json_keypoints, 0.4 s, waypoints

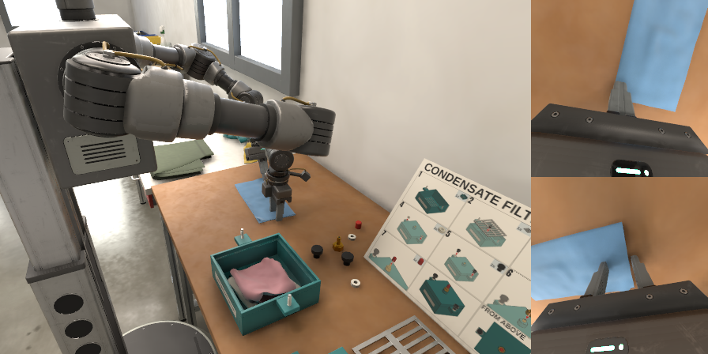R 475 -17 836, 0 7 -100, -6 -100 -7, 41. L 539 203 837, 0 -43 -90, -100 1 0, 0. Base. Camera 81 -813 1454, 36 80 -48, 91 -41 0
{"right": {"points": [475.2, -25.6, 955.4, 476.9, 12.9, 837.7, 473.0, -47.9, 833.6]}, "left": {"points": [538.7, 253.9, 945.7, 528.6, 202.8, 837.1, 548.6, 202.6, 837.2]}, "base": [0.0, 0.0, 0.000]}

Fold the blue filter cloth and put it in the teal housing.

{"right": {"points": [476.8, -24.5, 951.7, 478.4, 14.0, 834.1, 474.5, -46.7, 829.9]}, "left": {"points": [538.2, 253.9, 940.7, 527.7, 203.2, 832.0, 547.7, 202.9, 832.0]}}
